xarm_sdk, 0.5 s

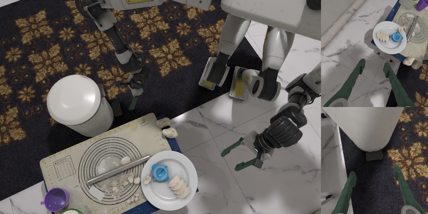R 393 -509 179, 24 -31 -92, -76 -65 2, 118. L 572 49 440, 41 -29 -87, -44 -89 9, 60. Camera 730 -209 1330, -29 -9 -95, -34 94 1
right.set_servo_cartesian([393.3, -509.1, 179.4, 178.7, -23.2, -48.7])
right.set_gripper_position(812)
left.set_servo_cartesian([571.7, 48.8, 439.7, 174.0, -29.3, -23.1])
left.set_gripper_position(413)

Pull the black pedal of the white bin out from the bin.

right.set_servo_cartesian([415.8, -543.6, 135.0, 180.0, -20.1, -50.9])
right.set_gripper_position(849)
left.set_servo_cartesian([571.6, 48.6, 439.8, 174.0, -29.3, -23.1])
